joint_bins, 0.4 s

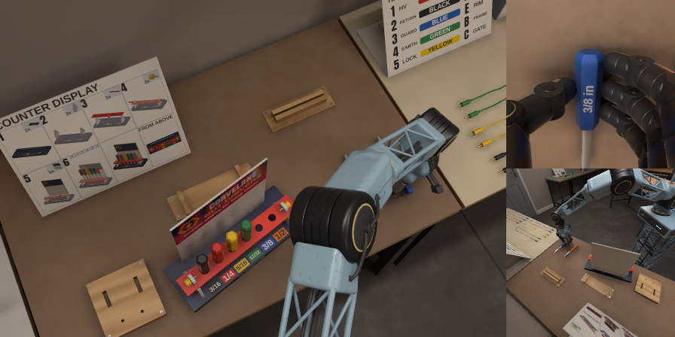R joints -11 69 -35 68 -139 -55 20, 892 -102 830, 0 0 -100, -65 76 0, 23, tips 0 -26 175, 30 20 178, 0 20 178, -30 21 178. Torso joints 558. Base. Camera 207 113 2275, 38 11 -92, 30 -95 1

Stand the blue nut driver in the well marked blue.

143 114 137 131 150 98 147 14 128 128 128 128 128 128 128 128 128 128 128 128 128 128 128 128
